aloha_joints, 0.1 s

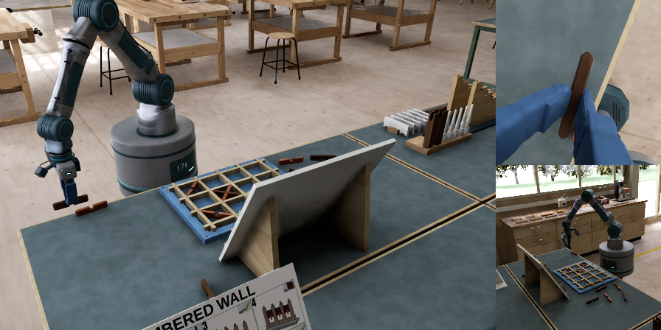R joints 78 33 111 -1 35 -145, 131 -496 69, -1 0 -100, -93 38 1, 11. Torso joints 170. Base. Camera 1267 -1145 825, -50 72 -47, 82 57 0
[1.363, 0.581, 1.944, -0.024, 0.619, -2.528, 0.12, 0.170, 0.000, 0.000, 0.000]

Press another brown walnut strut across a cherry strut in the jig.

[1.272, 0.517, 2.073, -0.004, 0.562, -2.332, 0.00, 0.170, 0.000, 0.000, 0.000]
